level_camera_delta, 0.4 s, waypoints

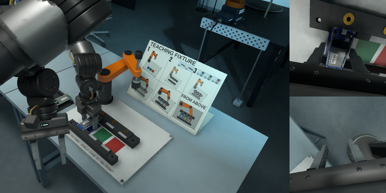R -193 540 376, 17 87 -47, -94 0 -33, 50. L -165 733 720, 0 100 0, 76 -1 -65, 60. Base. Camera 758, 6 62 78, 100 -10 0

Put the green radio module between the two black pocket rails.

R500500500 L493462505500485500500 B500500500
